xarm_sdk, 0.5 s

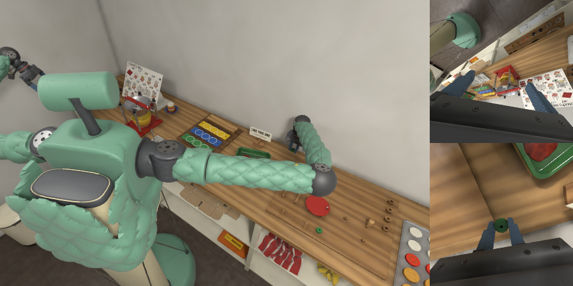R 561 -808 104, 0 0 -100, 55 84 0, 28. L 519 638 424, 12 -41 -91, 96 29 0, 110. Base. Camera -454 -516 1098, 70 13 -70, 17 -99 -1
right.set_servo_cartesian([561.1, -808.0, 104.1, -180.0, 0.1, 146.6])
right.set_gripper_position(214)
left.set_servo_cartesian([519.0, 638.2, 424.2, -179.9, 25.2, 106.6])
left.set_gripper_position(850)
base.move(0.0, 0.0, 0.0)

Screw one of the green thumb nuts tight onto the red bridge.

right.set_servo_cartesian([585.2, -694.0, 163.8, -179.8, 0.0, 155.1])
right.set_gripper_position(0)
left.set_servo_cartesian([519.4, 638.4, 423.9, -179.8, 25.2, 106.6])
